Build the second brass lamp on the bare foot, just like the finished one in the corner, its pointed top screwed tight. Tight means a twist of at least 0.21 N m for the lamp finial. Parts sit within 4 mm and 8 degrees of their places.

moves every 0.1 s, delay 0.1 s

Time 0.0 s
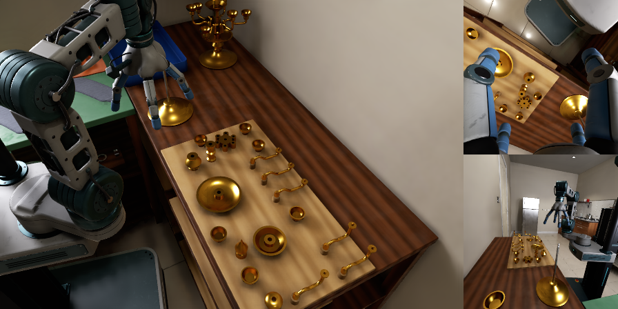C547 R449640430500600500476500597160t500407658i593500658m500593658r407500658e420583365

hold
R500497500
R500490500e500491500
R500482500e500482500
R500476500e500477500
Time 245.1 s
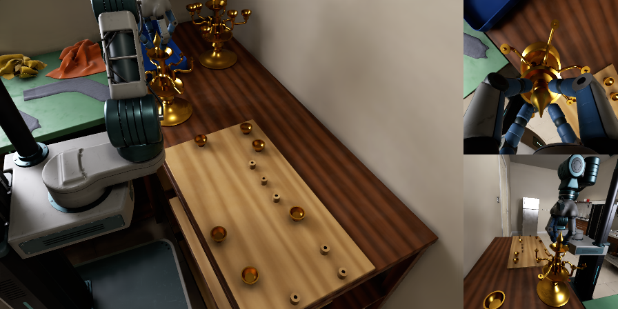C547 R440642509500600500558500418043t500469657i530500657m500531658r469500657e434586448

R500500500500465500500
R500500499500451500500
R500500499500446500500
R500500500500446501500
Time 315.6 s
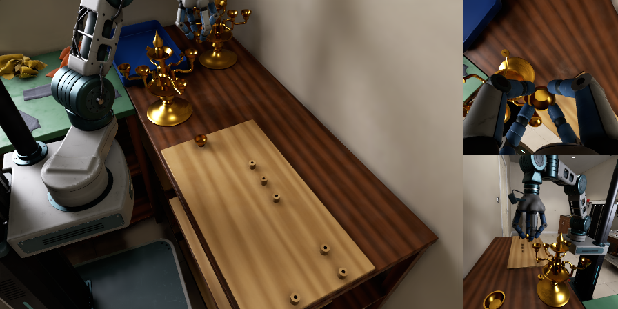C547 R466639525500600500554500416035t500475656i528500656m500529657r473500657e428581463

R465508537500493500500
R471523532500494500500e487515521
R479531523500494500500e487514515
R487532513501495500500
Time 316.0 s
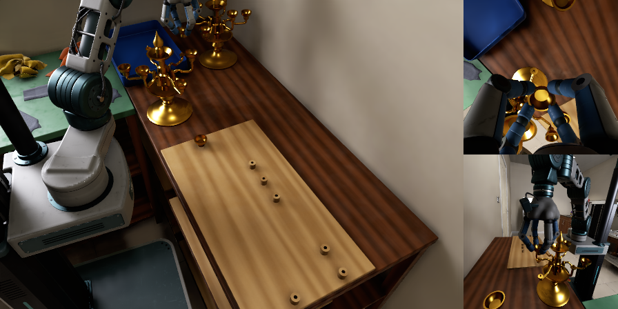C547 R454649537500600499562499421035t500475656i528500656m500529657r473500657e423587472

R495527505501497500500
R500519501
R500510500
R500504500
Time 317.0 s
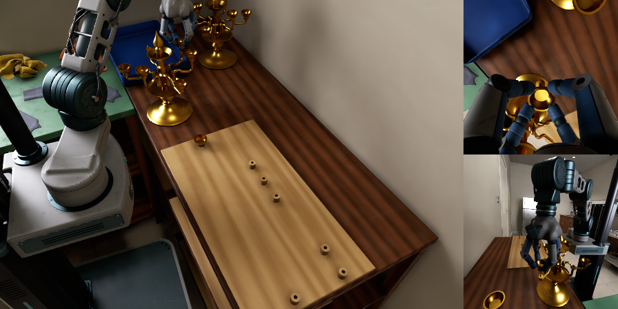C547 R454656538500600500563500422035t500475656i528500656m500529657r473500657e422588473

R500505500
R499505501
R499505500499500499500
R499505500
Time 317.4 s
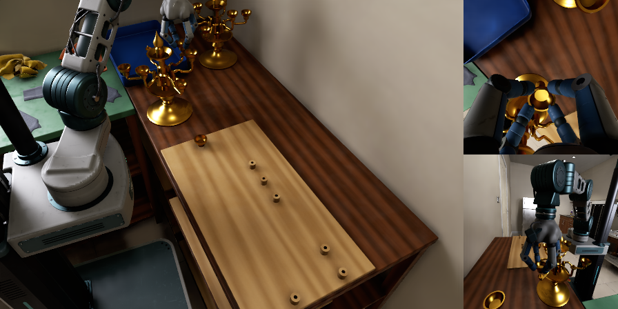C547 R454659538500600499563499422035t500475656i528500656m500529657r473500657e422589474

R499505501i458501471r543501469
R500504500i458501471m501457471r543501469
R500504499499500500500i458501471m501457471r543501469
R500505499i458501471m501457471r543501469
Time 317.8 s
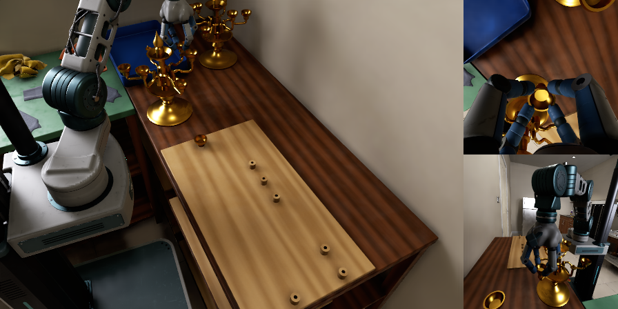C547 R453661538501600498563498422035t500475656i528500656m500529657r473500657e422589475

R500505500i458501471m501457471r543501469
R500505500i458501471m501457471r543501469
R500505500i458501471m501457471r543501469
R500505500i458502471m501457471r543501469
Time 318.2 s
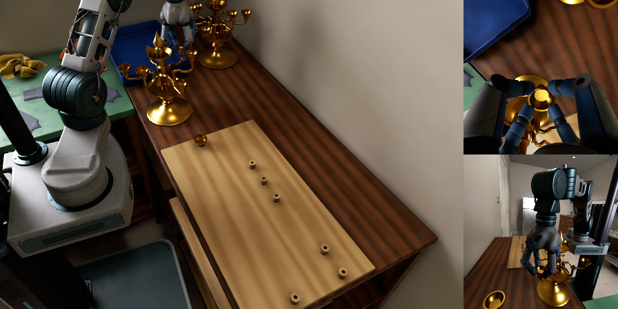C547 R453664538501600497563497422035t500475656i528500656m500529657r473500657e422590475

Ri458502471m501457471r543502469
R500499500i458502471m501457471r543502469
Ri458502471m501457471r543502469
R500500499i458502471m501457471r543502469
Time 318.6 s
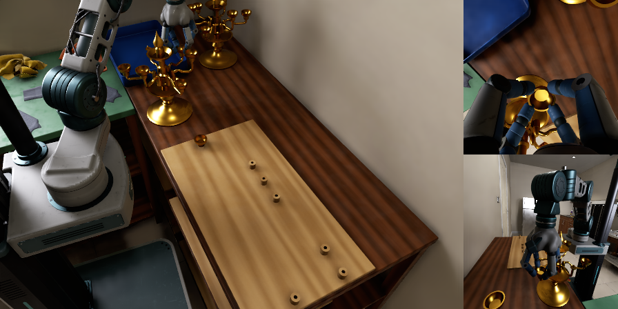C547 R453664538501600497563497422035t500475656i528500656m500529657r473500657e422590476

R500500499i458502471m501457471r543502469
Ri458502471m501457471r543502469
Ri458502471m501457471r543502469
Rt500525487i463502477m501462477r538502475
Rt500511495i483501492m500483492r518501492
Rt500499500i501500500m500501500r499500500
Rt500497500i503500500m500503500r497500500
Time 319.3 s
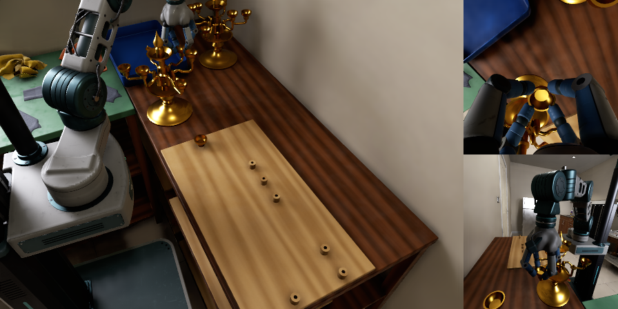C547 R453664538501600497563497422039t500473656i530500657m500531657r472500657e422590475

Rt500496500i504500500m500504500r496500500
Rt500490500i509500500m500509500r491500500
Rt500490500i509500500r491500500
Rt500493501i505500501m500504501
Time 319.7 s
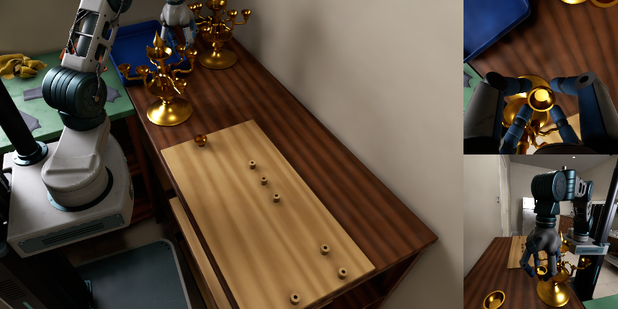C547 R453664538501600497563497422054t500464657i537500657m500538657r464500657e422590475

hold
Rm500499500
hold
R500496500
R500490499
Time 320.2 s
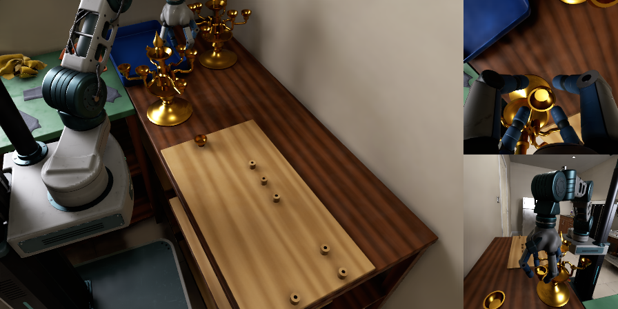C547 R453663538501600497563497422057t500462657i538500658m500538657r461500657e422590475

R500481499500501500500
R501472497500502500500
R503462490501503500500
R505456481501504500500
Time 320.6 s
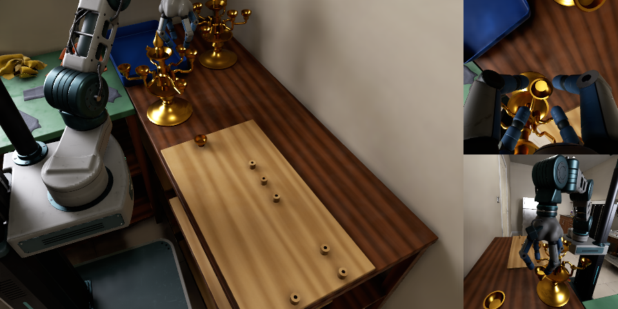C547 R454652536501600498561498421057t500462657i538500658m500538657r461500657e422587473

R508459468500505500500
R511468458500505500500
R513479450500505500500
R513488445499505500500e487481463
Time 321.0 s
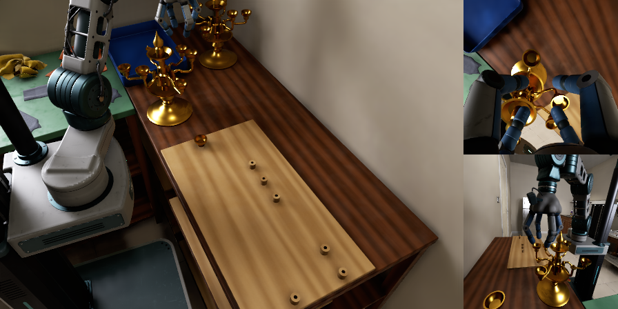C547 R458637520501600499555499416057t500462657i538500658m500538657r461500657e420577460

R514496443499505501500
R514500443499506501500
R515501443500506500500
R515501443500505500500
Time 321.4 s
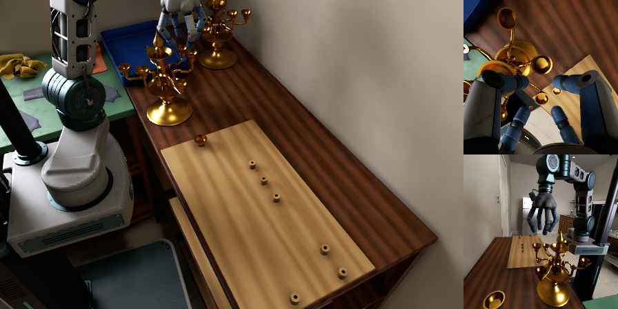C547 R464636496500600499548499412057t500462657i538500658m500538657r461500657e414570444

R514506444499505500500
R514512446499505500500
R513522450499506500500
R512533456499506500500
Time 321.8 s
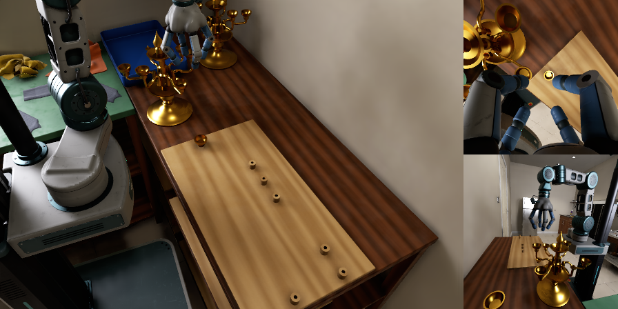C547 R470641474500600500541500409057t500462657i538500658m500538657r461500657e410568434

R509543466499505500500
R506550476500505500500
R503554486500505500500
R502556494500505500500
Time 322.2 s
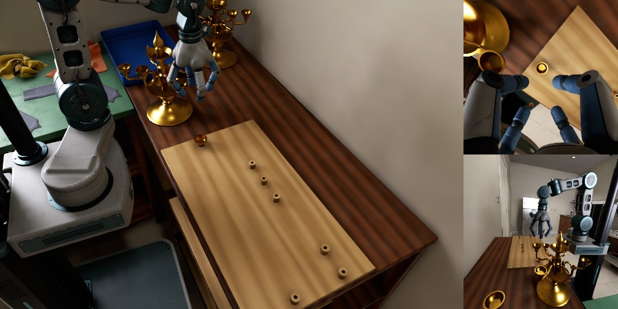C547 R472662463499600500534500406057t500462657i538500658m500538657r461500657e413568434

R500557498500505499500
R500556500500506499500
R499550500501505499500
R500543500501504499500e522512513
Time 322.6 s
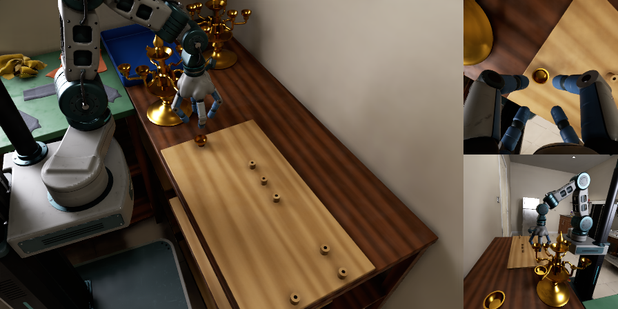C547 R472685462499600500527500404057t500462657i538500658m500538657r461500657e425571440

R500532500
R499522501500501499500
R500512501
hold
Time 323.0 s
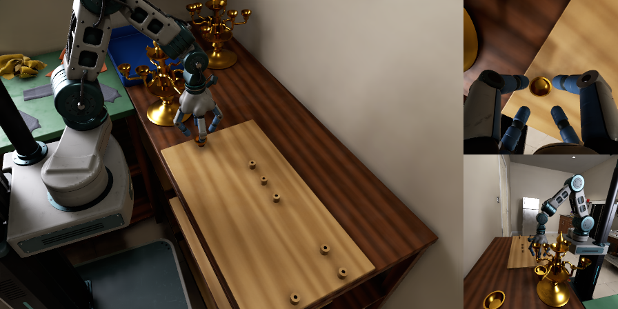C547 R472696462500600500525500403057t500462657i538500658m500538657r461500657e430575443

hold
hold
hold
R500505500
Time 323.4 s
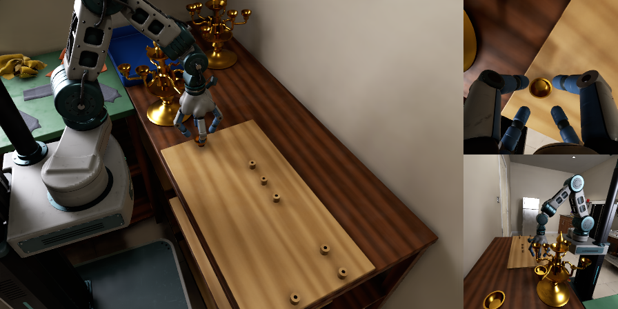C547 R472696462500600500525500403057t500462657i538500658m500538657r461500657e430575443

R500511500
R500516500
R501517499
R500514499
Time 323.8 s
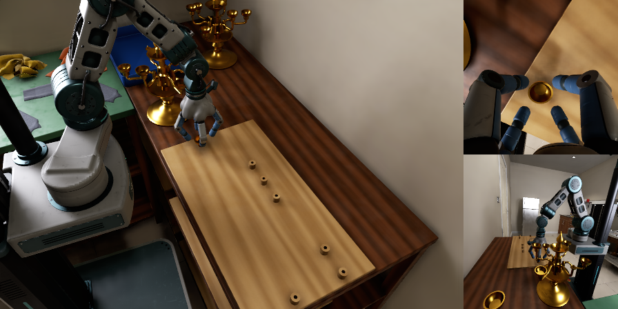C547 R473702462500600500525500403057t500462657i538500658m500538657r461500657e435577445

R500509500
R500504500
hold
hold
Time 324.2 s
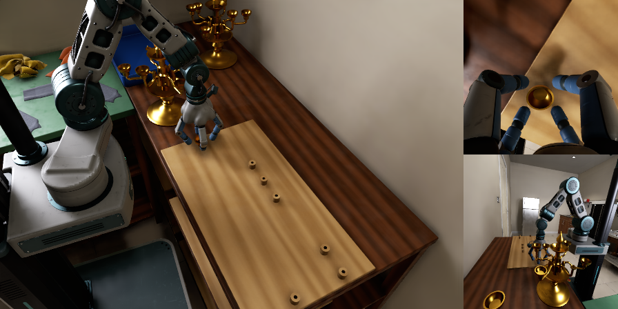C547 R473704462500600500525500403057t500462657i538500658m500538657r461500657e436578446

R500500500
hold
Rt500505500i494500500m500496500r504500501
hold
Rt500505500m500496500r504500500
Rt500505500i494500500m500496500r505500500
Rt500505500i494500500m500496500r506500500
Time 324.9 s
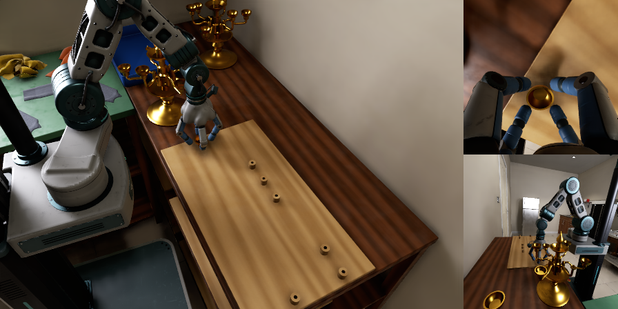C547 R473704462500600500525500403048t500467657i533500658m500534657r465500658e436579446

Rt500505500i494500500m500496500
Rt500499500i494500500m500496500r505500500
Rt500498500i499500500m500496501r501500500
R500497500t500507497i490500496m500492497r510500496
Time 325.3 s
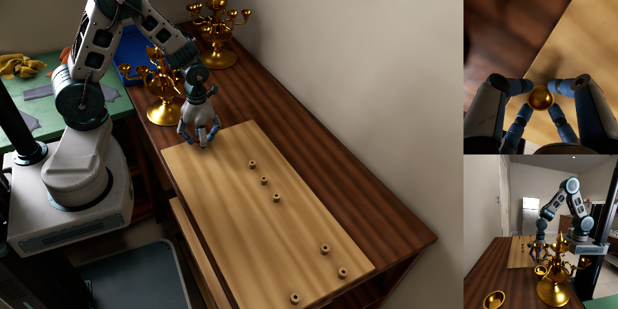C547 R473704462500600500525500403042t500470658i528500658m500531658r469500658e436578446

R500493500t500520492i472500485m500474487r528500486
R500485500t500530485i457500472m500460474r543500473
R500475500t500531482i454500467m500457470r546500469
R500464500i455500468
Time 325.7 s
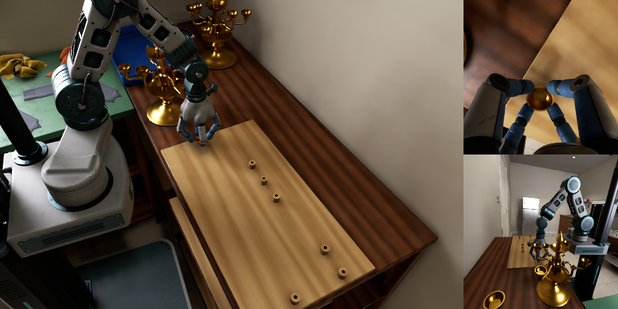C547 R473699462500600500525500403036t500473657i526500657m500528657r471500657e432576444

R500455500t500530483
R500449500
R500445500
R501444500
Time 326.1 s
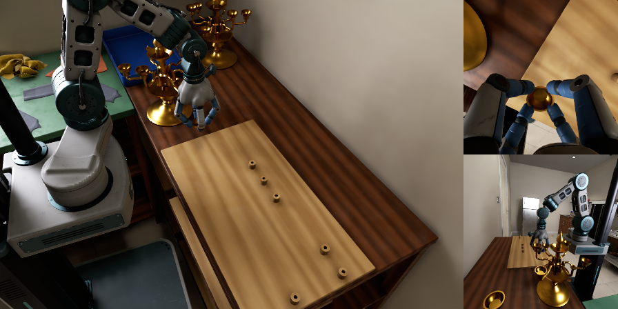C547 R472680462501600500525500403035t500473656i526500657m500528657r472500657e419570437

R501444500
R501444500
R500443500
R500443500
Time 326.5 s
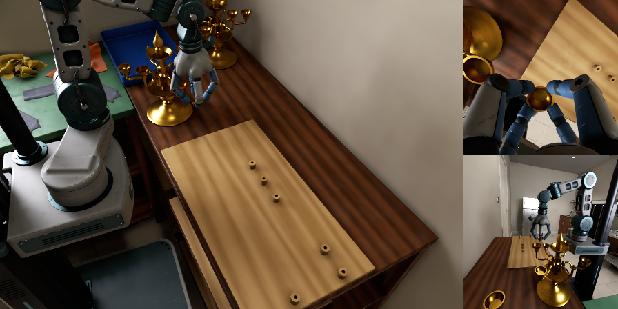C547 R472656462501600500525500403035t500473656i526500657m500528657r472500657e409568432

R501444500
R500445501
R498445504
R491455515500495501500
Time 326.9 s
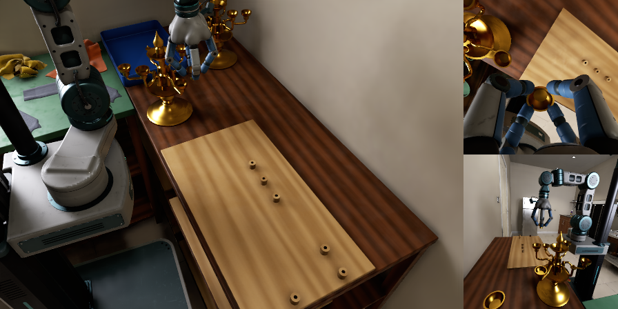C547 R472632462501600500525500403035t500473656i526500657m500528657r472500657e407567430

R480472530500487501500e499501507
R472487542500480501500
R468494546500477500500
R469497546500476500500i455501468r544501470
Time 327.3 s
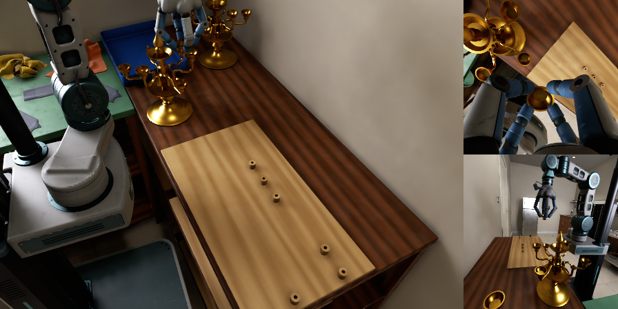C547 R463622476500600500544500410035t500473656i526500657m500528657r472500657e406568433

R469498546500475500500
R468498547500475500500i455501468r544501470
R468498547500475500500i455501468r544501470
R468498547501476500500i455501468r544501470
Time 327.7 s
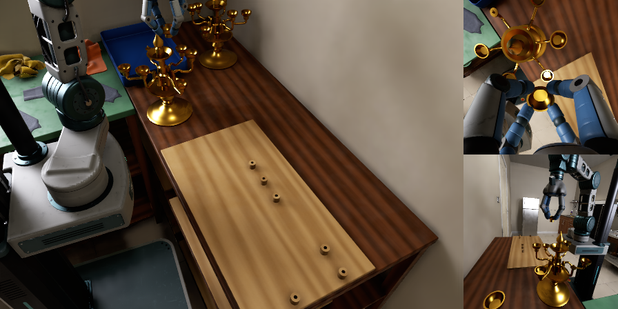C547 R450621495500600499573499432035t500473656i526500657m500528657r472500657e407569440

R468499548501476500500i455501468r544501470
R467499547501475500500i455501468r544502470
R468499547501475500500i455502468r544502470
R470504545501479500500i455502468r544502470
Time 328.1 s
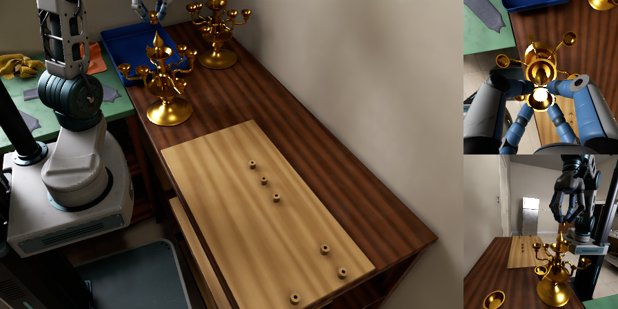C547 R436620515501600500592499462035t500473656i526500657m500528657r472500657e408572452

R472514541500485501500i455502468r544502470
R480529530501492501500i455502468r544502470
R490543515501497500500i455502468r544502470
R498545503i455502468r544502470
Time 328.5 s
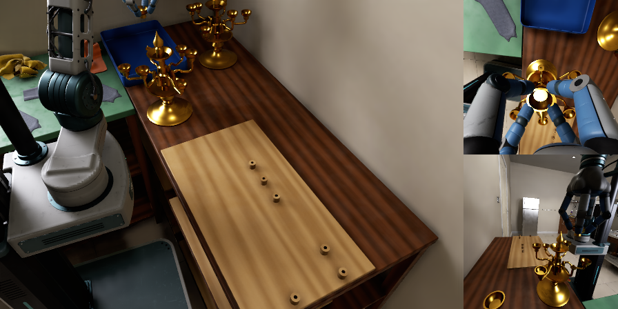C547 R426629530500600499598500480035t500473656i526500657m500528657r472500657e407576461

R501539499i455502468r544502470
R501529499i455502468r544502470
R501519499i455502468r544502470
R501510500i455502468r544502470
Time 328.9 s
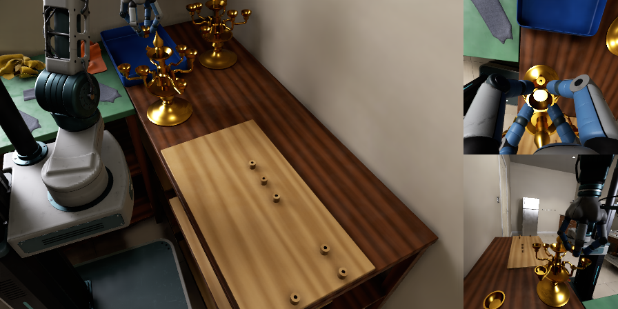C547 R426644530500600500598500480035t500473656i526500657m500528657r472500657e406576461

R500504500i455502468r544502470
Ri455502468r544502470
Ri455502468r544502470
Ri455502468r544503470
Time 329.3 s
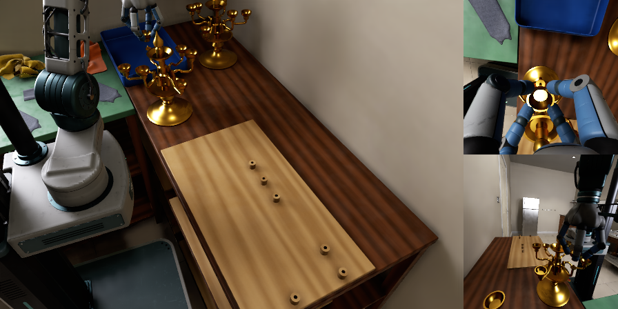C547 R426646530500600500598500480035t500473656i526500657m500528657r472500657e406576461

Ri455503468r544503470
R500502500i455503468m501458471r544503470
R500504500t500529484i455503468m501458471r544503470
R500505500i455503467r544503469
R500505500i455503467r544503469
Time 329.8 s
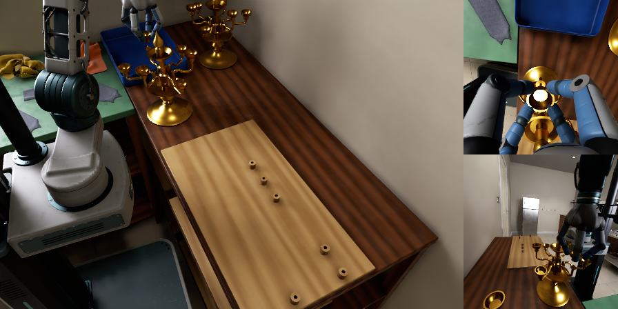C547 R426647530500600500598500480035t500473656i526500657m500528657r472500657e406576461

R500505500i455503467r544503469
R500505500499500499500i455503467m501457470r544503469
R500505500i455503467m501457470r544503469
R499505500i455503467m501457470r544503470
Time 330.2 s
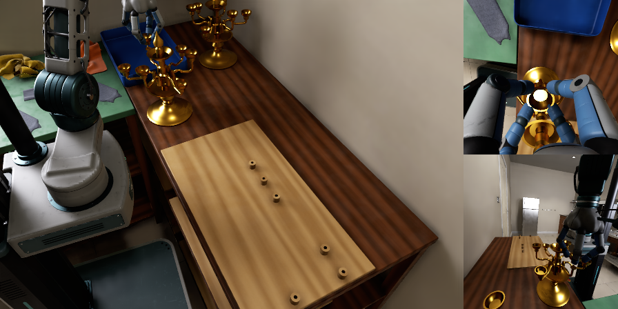C547 R426649530501600499598499480035t500473656i526500657m500528657r472500657e406577462

R500505500i455503467m501457470r544503470
R500505500i455503467m501457470r544503470
R500505500i455503467m501457470r544503470
R500505500i455503467m501457470r544503470
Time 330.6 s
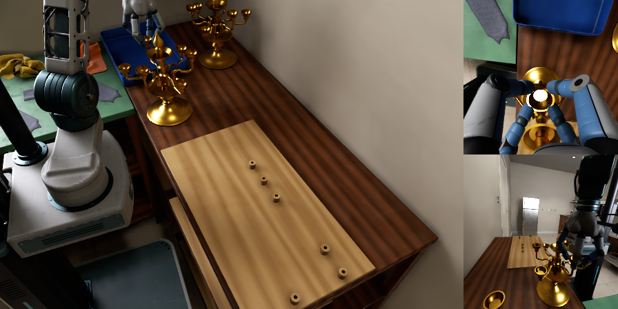C547 R426652530501600499598499480035t500473656i526500657m500528657r472500657e405577462

R501504499i455503467m501457470r544503470
R501504499i455503467m501457470r544503470
R500503500i455503467m501457470r544503470
R500499500i455503467m501457470r544503470
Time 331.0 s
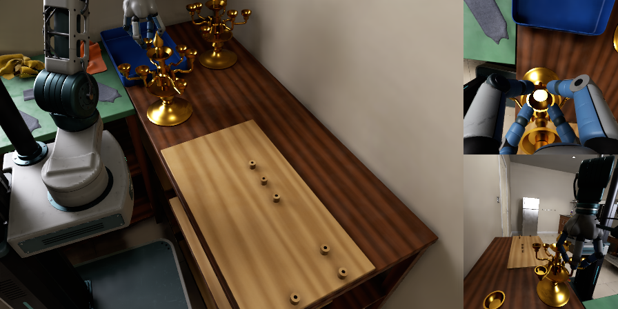C547 R426653530501600499598498480035t500473656i526500657m500527657r472500657e405577462

Ri455503467m501457470r544503470
Ri455503467m501457470r544503470
R500500499i455503467m501457470r544503470
Ri455503467m501457470r544503470
Rt500528484i455503467m501457470r544503470
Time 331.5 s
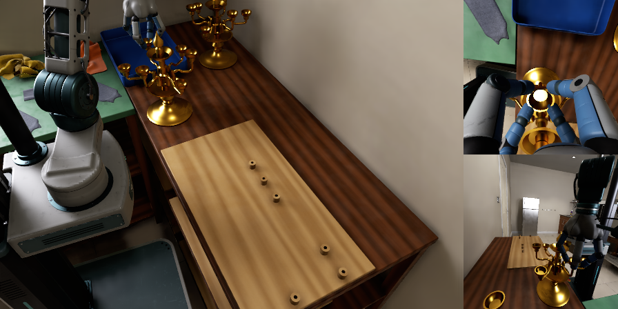C547 R426653530501600499598499480037t500473656i527500657m500528657r471500657e406577462

Rt500525487i460503473m501462476r539503476
Rt500511495i481502491m500483492r518502492
Rt500499500i501500500m500501500r499500500
Rt500497500i503500500m500503500r497500500
Rt500496500i504500500m500504500r496500500
Rt500491500i511500499m500509500r491500500
Rt500490500i511500499
Rt500494501i507500500r495500500
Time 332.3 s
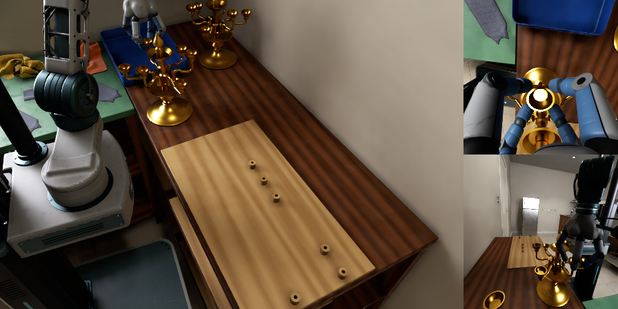C547 R426653530501600499598499480050t500465656i534500657m500535657r465500657e406577462

Rm500502500
hold
hold
R500496500
R500491500
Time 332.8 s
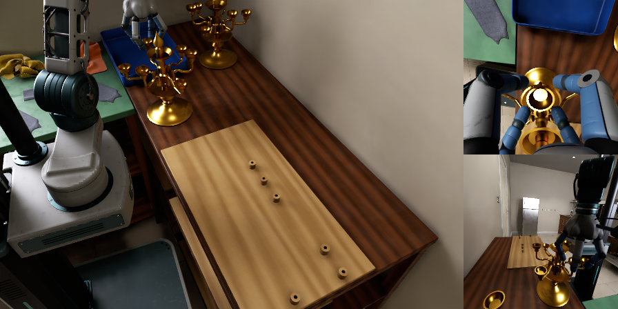C547 R426653530501600499598499480058t500461657i539500657m500538657r462500657e406577462

R496485497500499500500
R490479494500498500500
R482472489500496500500
R475467484500494501500
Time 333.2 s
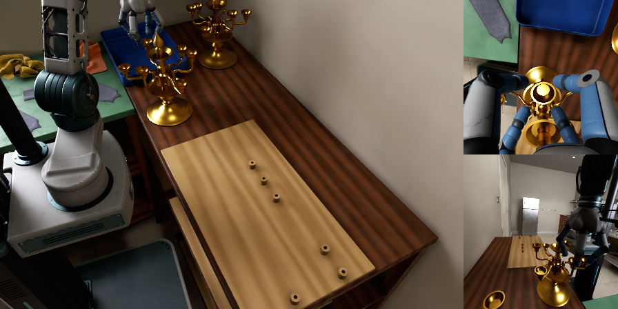C547 R423646529501600499598499482058t500461657i539500657m500538657r462500657e403575458

R470465481500493501500
R468465481500493501500
R471468483500494501500
R476473486500495501500e485497487
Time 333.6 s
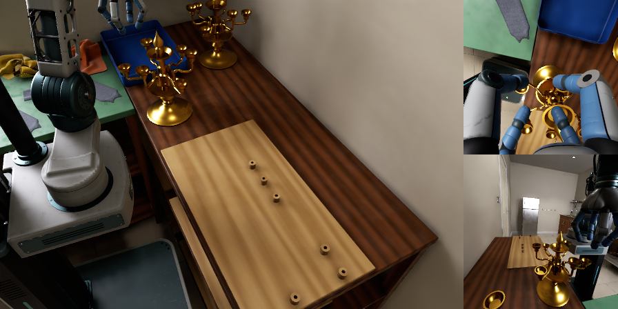C547 R410631521500600500600500492058t500461657i539500657m500538657r462500657e397571449

R483480489e486499492
R487487492499499500500e491499496
R494493496
hold
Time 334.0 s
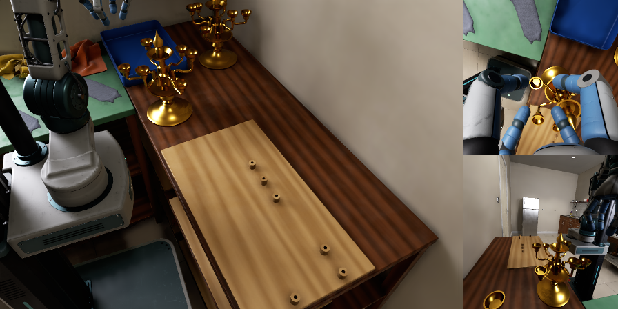C547 R403623517500600500600500495058t500461657i539500657m500538657r462500657e393570446

hold
hold
hold
hold
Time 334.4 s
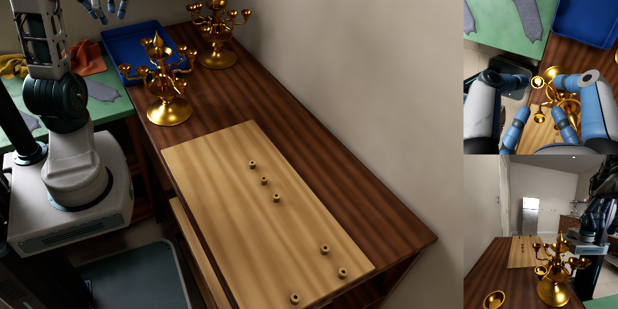C547 R403623517500600500600500495058t500461657i539500657m500538657r462500657e393570446

hold
hold
hold
hold
